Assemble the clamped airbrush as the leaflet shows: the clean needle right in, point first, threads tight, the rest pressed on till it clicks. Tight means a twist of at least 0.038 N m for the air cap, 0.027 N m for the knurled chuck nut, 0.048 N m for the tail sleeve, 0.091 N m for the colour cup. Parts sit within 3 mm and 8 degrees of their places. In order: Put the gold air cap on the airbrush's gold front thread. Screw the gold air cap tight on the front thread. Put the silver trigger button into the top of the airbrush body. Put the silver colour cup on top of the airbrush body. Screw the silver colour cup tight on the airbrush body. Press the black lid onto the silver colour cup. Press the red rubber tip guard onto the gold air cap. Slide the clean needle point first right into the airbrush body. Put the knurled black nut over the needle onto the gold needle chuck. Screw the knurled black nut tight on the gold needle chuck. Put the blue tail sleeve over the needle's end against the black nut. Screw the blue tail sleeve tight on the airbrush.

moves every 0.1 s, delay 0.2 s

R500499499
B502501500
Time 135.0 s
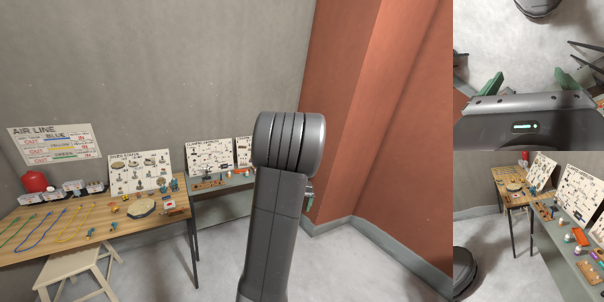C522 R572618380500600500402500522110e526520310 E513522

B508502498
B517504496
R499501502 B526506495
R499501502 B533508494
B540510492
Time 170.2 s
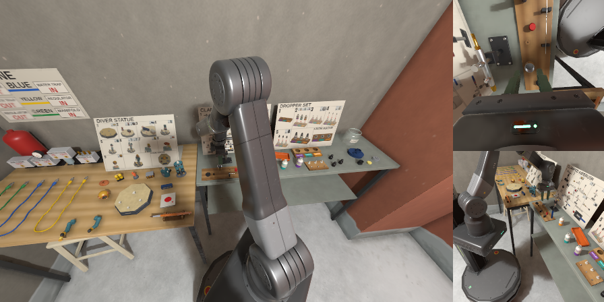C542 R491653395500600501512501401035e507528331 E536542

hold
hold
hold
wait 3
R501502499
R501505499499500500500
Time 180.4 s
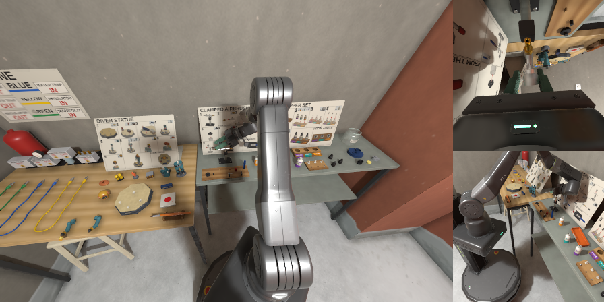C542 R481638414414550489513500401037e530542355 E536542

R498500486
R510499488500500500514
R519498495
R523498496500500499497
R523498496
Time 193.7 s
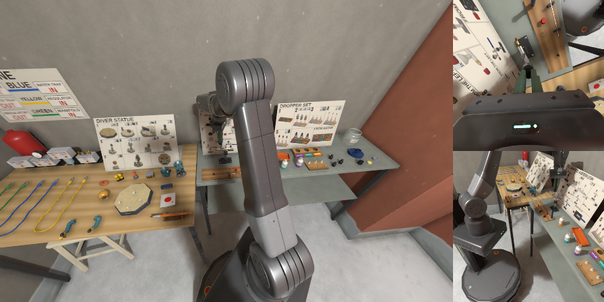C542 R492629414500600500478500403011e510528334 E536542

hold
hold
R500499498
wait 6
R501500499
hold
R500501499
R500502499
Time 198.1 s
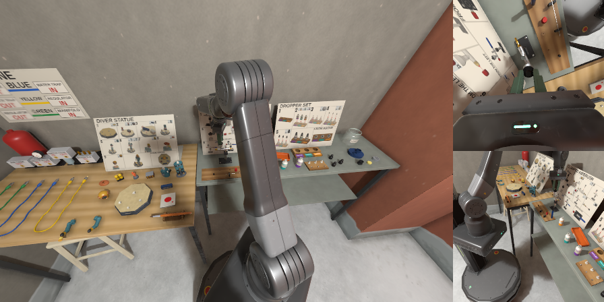C542 R492630414500600500478500403020e511528333 E536542

R513499487504503513500
R518511483506504518500
R520521480507505522497
R521528479508505523500
R521533480507504522500
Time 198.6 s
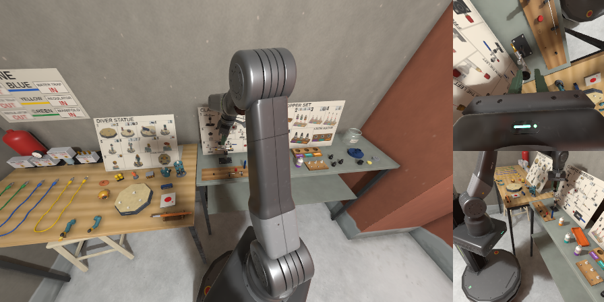C542 R498631408476597508472501404025e522521326 E536542

R520537481506504520500
R518538482506504519500
R515533485506504516500
R512527488505503513500
R508519491503501509500
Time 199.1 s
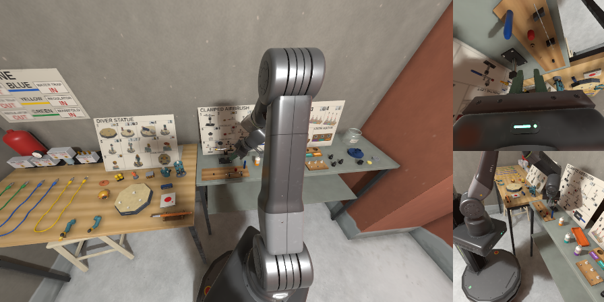C542 R509650398443579523464501407022e536526335 E536542

R505511495502501505500
R502504497
R500501498
hold
hold
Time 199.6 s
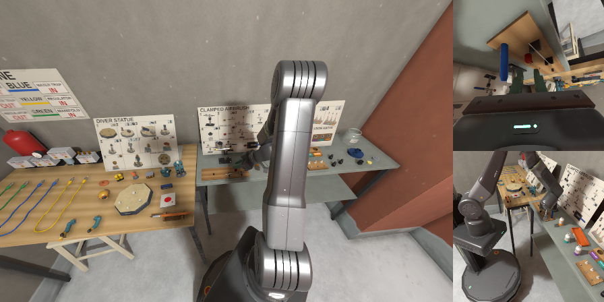C542 R512658395435571528461500408022e541530342 E536542

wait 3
R500501498
R501504498
R501509498
R501512498
R500511498
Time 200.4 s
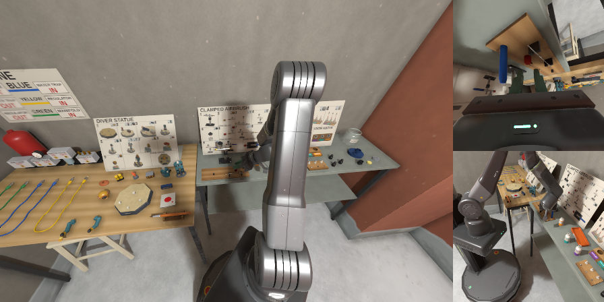C542 R512660395435571528461500408022e542532343 E536542

R500510498
R500507499
R500503499
R500501499
hold
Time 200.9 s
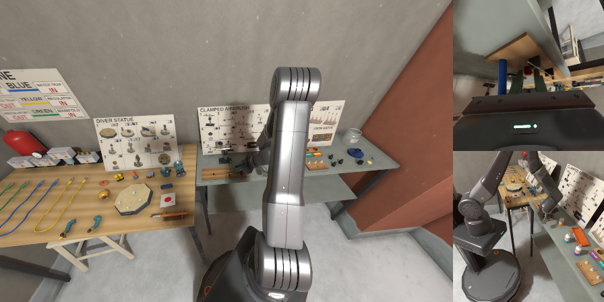C542 R512665394435571527461500408022e542535347 E536542

hold
R500499499500500500478
hold
hold
hold
hold
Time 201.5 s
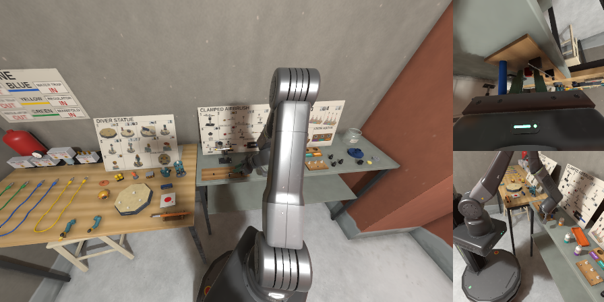C542 R512666394435571527461500408015e542535347 E536542

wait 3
R499496498499499499500
R498492497498497498500
R494486496496494495500
R490482496492491491500
R485477494489487486500
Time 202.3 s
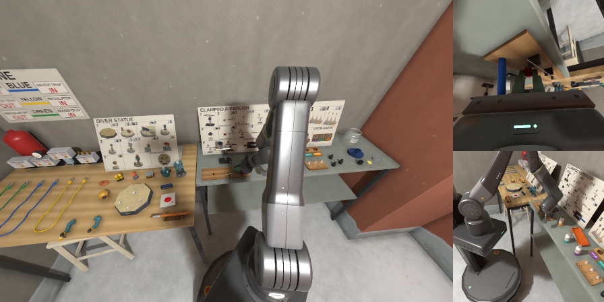C542 R511664394436573523464498407015e539532344 E536542

R483474493487484483500
R481472493486482481500
R481472493485482480500
R481474494486483480500
R481478496489484480500
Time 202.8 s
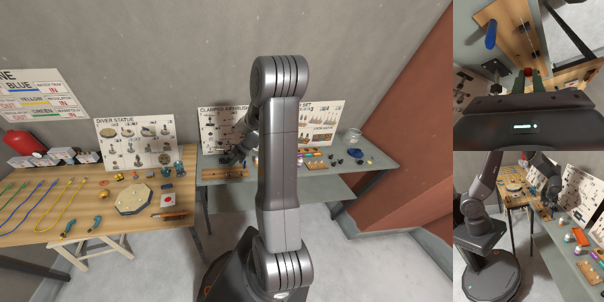C542 R503650391458590490489484402015e523526335 E536542

R480484502494487479500
R480490508500490477500
R480498514507493475500
R480503519512494475500
R480505522515495475500
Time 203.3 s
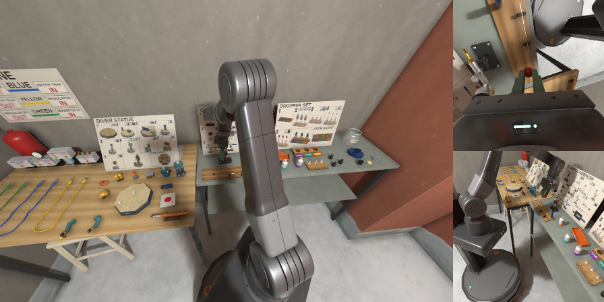C542 R492641393503597475503475403015e506530334 E536542

R480506523516495475500
R480506523516495475500
R482506523515495475500
R487506519513496478500
R493505515511496482500
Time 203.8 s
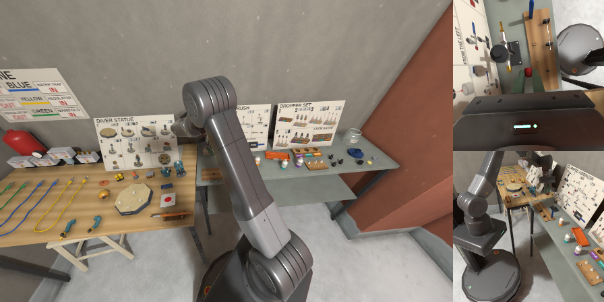C542 R481644405549587504506501400015e485543337 E536542

R501503511507497488500
R506502507504499493500
R507501503
R506500501
R504499500
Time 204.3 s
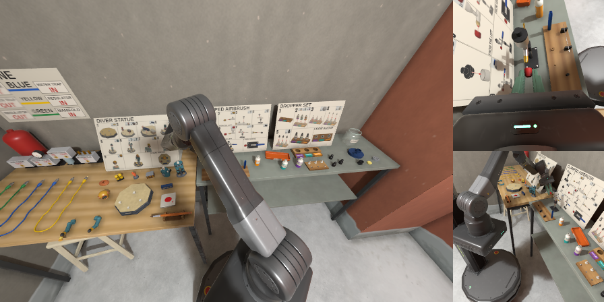C542 R479646412569570518512514402015e479550339 E536542

hold
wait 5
R502500500
R503500500
R504499500
R505499500
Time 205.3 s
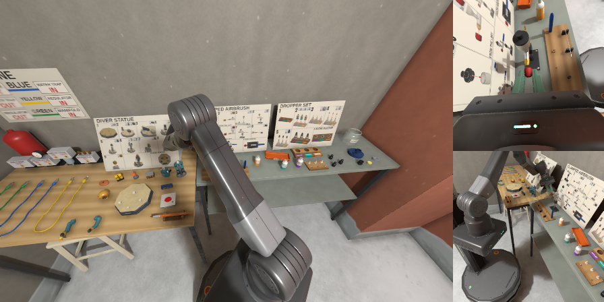C542 R480646412569570518512514402015e479550340 E536542

R507500500
R508500501
R508499501
R508499500
R508499500
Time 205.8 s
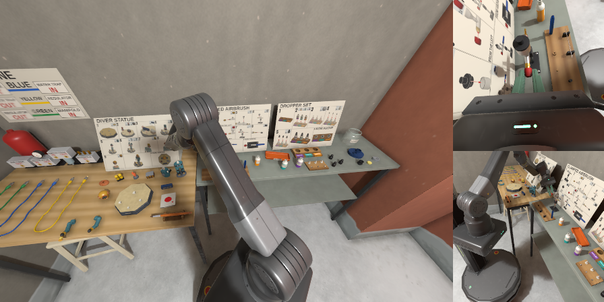C542 R483646413569570518512514402015e481549340 E536542

R506499500
R505500500
R505500500501500499500
hold
hold
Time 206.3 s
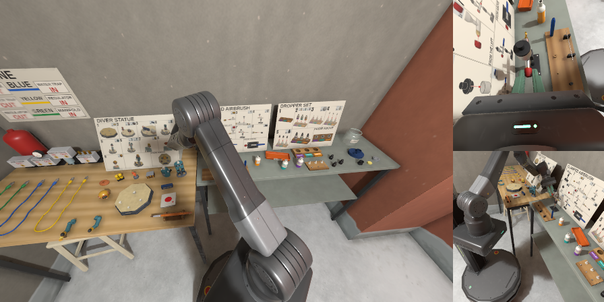C542 R485646413568571519512514402015e482548340 E536542

R502499499
R500499499
R499500499
hold
hold
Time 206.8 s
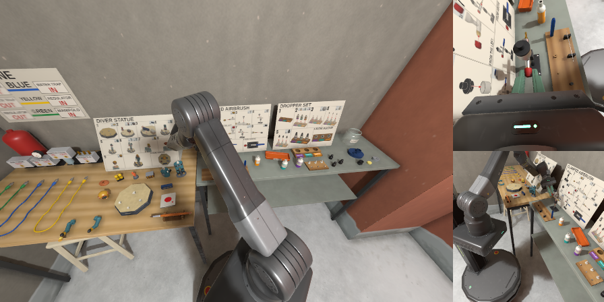C542 R485646413569570519512514402015e481549340 E536542

R500500499500500500514
R500500499500500500507
hold
hold
hold
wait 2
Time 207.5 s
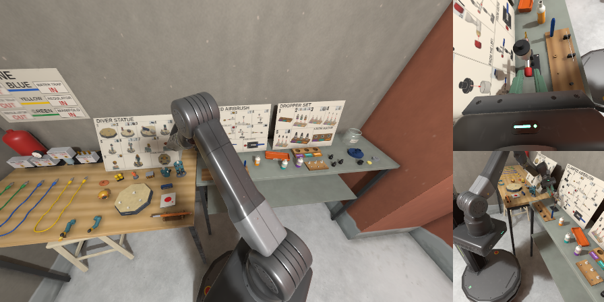C542 R484646413569570519512514402022e481549340 E536542

hold
R501499500
hold
R502499500
R502499500
R501499500
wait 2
R497496499
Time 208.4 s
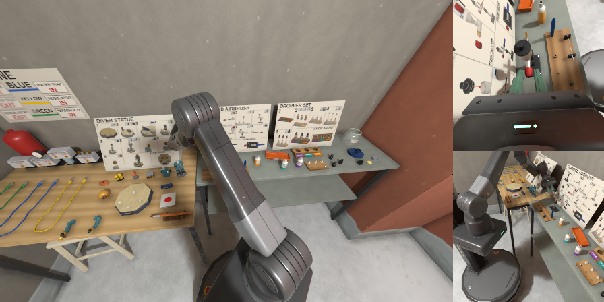C542 R485646413569570519512514402022e481549340 E536542

R494492498
R489487497
R487484496501502501486
R489484493503507501500
R496487490505513501500
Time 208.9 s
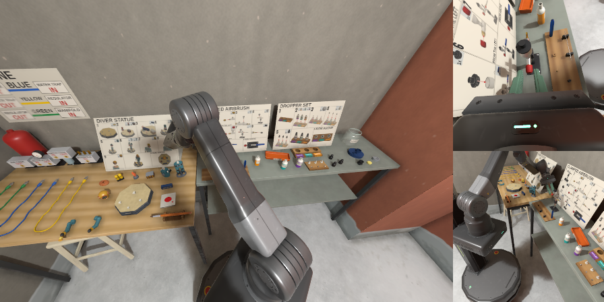C542 R480641412569570519511515402022e480548338 E536542

R505493486507519502500
R512498483509524503500
R517501482511526503500
R519502481511527503500
R520502480511528503500
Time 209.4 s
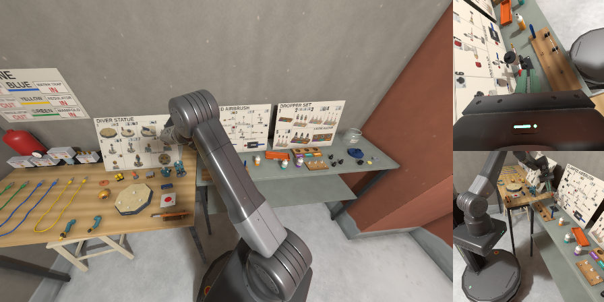C542 R483638405570572503474529408006e482546338 E536542

R519502481511528504500
R519503481511528504500
R519503481511528503500
R519503481511528503500
R519502481511528503500
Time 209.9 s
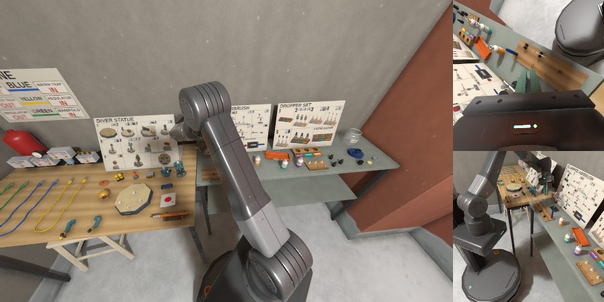C542 R494640395561578484430542442006e490540337 E536542

R519503482511527503500
R519504485511527503500
R518505489511528504500
R518506493511528504500
R518508496511528503500
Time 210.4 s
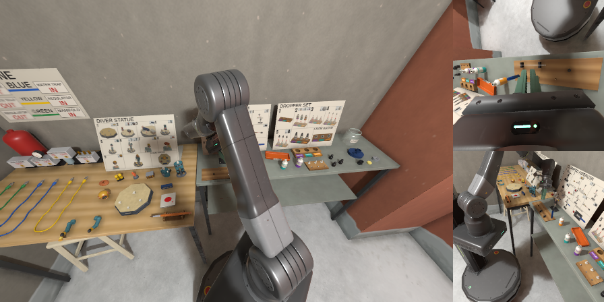C542 R504643386543586473410544496006e501533335 E536542

R517509499511527503500
R516509501511527504500
R516509501511528504500
R517510500511528503500
R517509501512527503500
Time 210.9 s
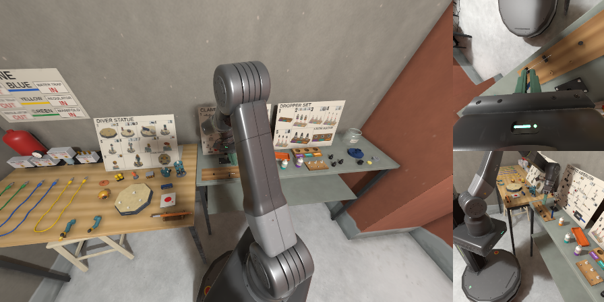C542 R513648386522594474420533551006e511529335 E536542

R517509501512527503500
R517509500511527503500
R516509500511527503500
R516509501511527503500
R514509501510523503500
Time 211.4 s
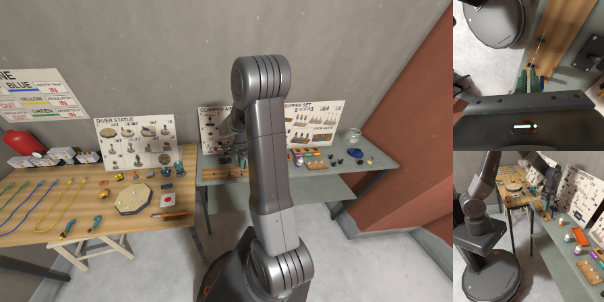C542 R522653387506599487457514589006e520526333 E536542

R512508500508518502500
R507506499505512501500
R504504499503507501500
R502501500502504500500
R501500499501501500500
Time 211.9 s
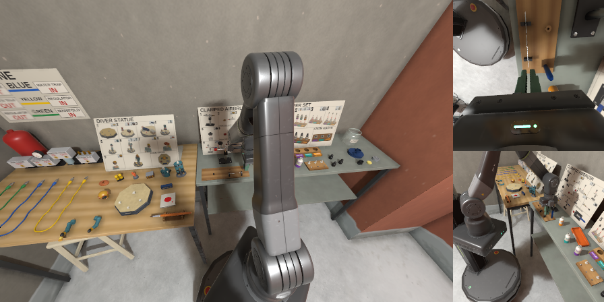C542 R527658388500600499486501599006e523525333 E536542

hold
R501499499
hold
hold
hold
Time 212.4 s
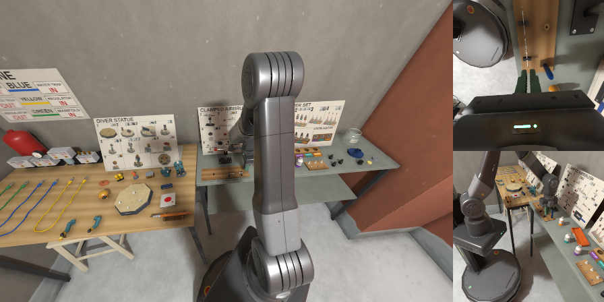C542 R527658388500600500487500599006e524525333 E536542

hold
hold
hold
R500500498
R499500498
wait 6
R499501499
R498504498
R497508498
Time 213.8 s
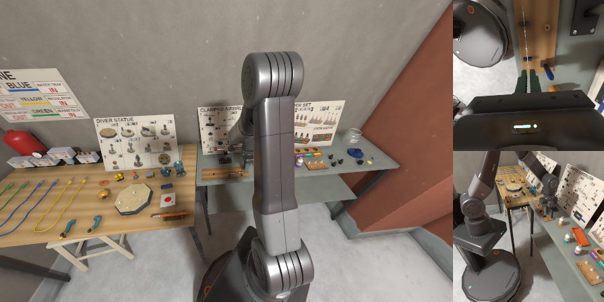C542 R527658388500600500487500599006e523525333 E536542

R497511498500501500500
R498512499
R499511499
R500507499
R501504499
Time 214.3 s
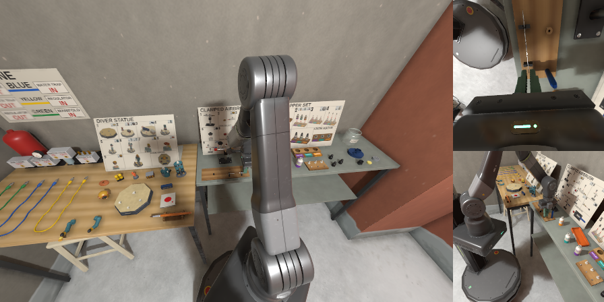C542 R526663387500600500488500599006e521528337 E536542

hold
hold
R500499499500500500494
hold
hold
hold
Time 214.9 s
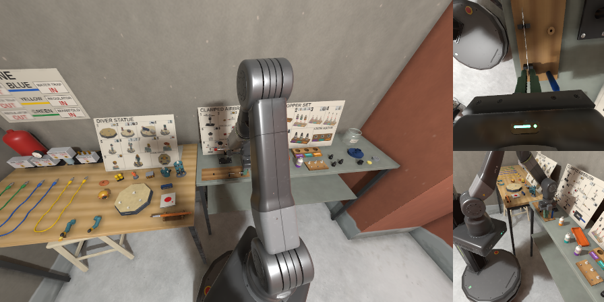C542 R526665387500600500488500599006e521529338 E536542

hold
hold
R502495499501500500500
R504490500
R509482501502500500500
R515475504504500501500
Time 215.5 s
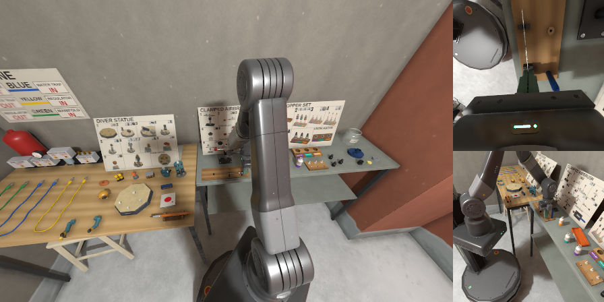C542 R526664387500600500488500599000e522527336 E536542

R519471511506500501500
R520471520506500500500
R517477531505500500500
R515484540505500501500
R512490545505500501500
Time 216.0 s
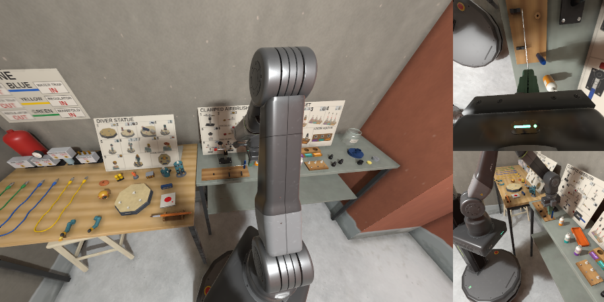C542 R535650395499600509488491599000e529522330 E536542

R509493544504500500500
R505495536503500500500
R501496526503499500500
R499497514
R498498505
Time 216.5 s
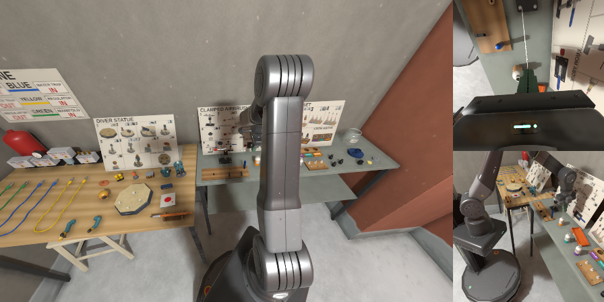C542 R539646417498599515488484598000e530528338 E536542

hold
hold
hold
hold
hold
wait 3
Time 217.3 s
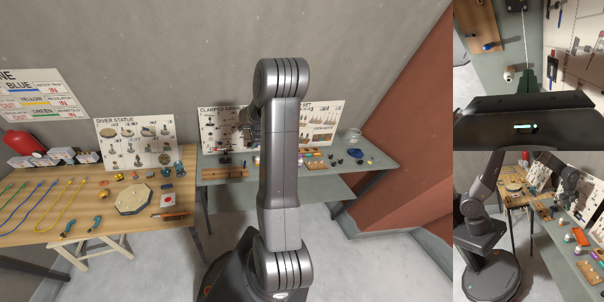C542 R538645420498599517487483598000e530529339 E536542

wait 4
R500498499501501500500
R499498499
R498499498
R497499498
R496499498
R494499498
R492499498
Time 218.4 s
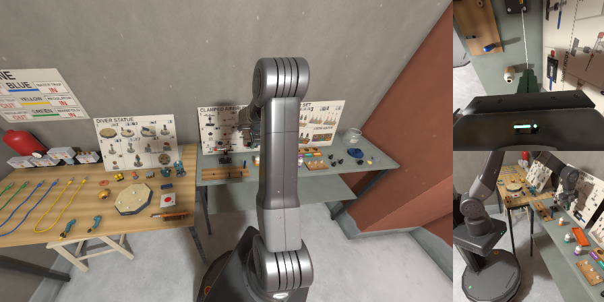C542 R537645419498598517488482598000e529528338 E536542

R488499498
R485499497
R483499497
R484499497
R487499497
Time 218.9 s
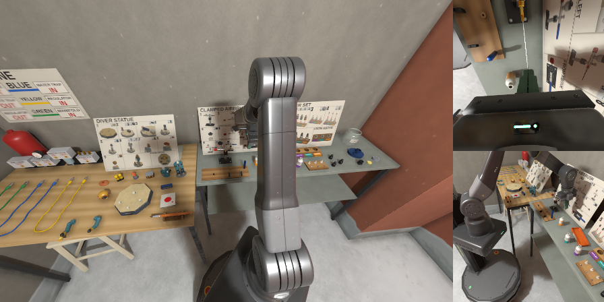C542 R531645419498598517488482598000e526528338 E536542

R492499498
hold
hold
hold
hold
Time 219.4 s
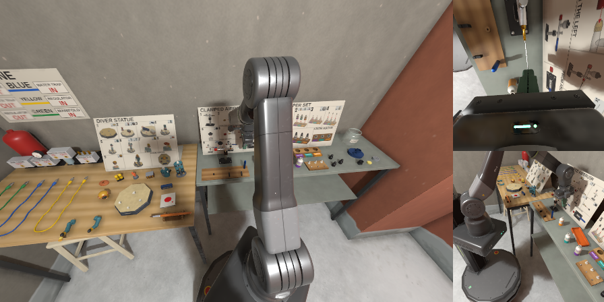C542 R526645418498598517488482598000e524528337 E536542

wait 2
R497499498
R493499498
R487499497
R484499497
R482499496
R483499496
